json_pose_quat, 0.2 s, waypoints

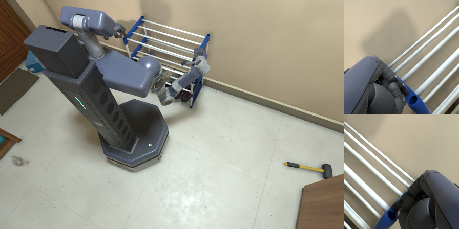R 470 -325 611, 41 22 -89, 85 25 45, 0, tips 22 44 81, 17 50 125, 6 43 75, -10 40 66, -23 38 60. L 522 219 610, 35 -29 -89, -79 42 -45, 0, tips 21 -44 81, 17 -49 125, 6 -44 74, -10 -40 66, -22 -39 60. Base. Camera -450 -564 1586, 43 21 -88, 35 -93 -5
{"right": {"position": [0.470, -0.325, 0.611], "rotation": [0.103, 0.574, 0.784, 0.214], "gripper": 0.000, "thumb": [0.022, 0.044, 0.081], "index": [0.017, 0.050, 0.125], "middle": [0.006, 0.043, 0.075], "ring": [-0.010, 0.040, 0.066], "little": [-0.023, 0.038, 0.060]}, "left": {"position": [0.522, 0.219, 0.610], "rotation": [0.081, -0.493, 0.838, -0.220], "gripper": 0.000, "thumb": [0.021, -0.044, 0.081], "index": [0.017, -0.049, 0.125], "middle": [0.006, -0.044, 0.074], "ring": [-0.010, -0.040, 0.066], "little": [-0.022, -0.039, 0.060]}, "base": [0.000, 0.000, 0.000]}

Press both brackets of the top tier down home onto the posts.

{"right": {"position": [0.470, -0.325, 0.605], "rotation": [0.100, 0.575, 0.784, 0.212], "index": [0.017, 0.047, 0.124], "little": [-0.022, 0.038, 0.061]}, "left": {"position": [0.522, 0.219, 0.605], "rotation": [0.078, -0.494, 0.839, -0.216], "index": [0.017, -0.048, 0.125], "middle": [0.007, -0.043, 0.074], "ring": [-0.010, -0.040, 0.067], "little": [-0.022, -0.038, 0.061]}}
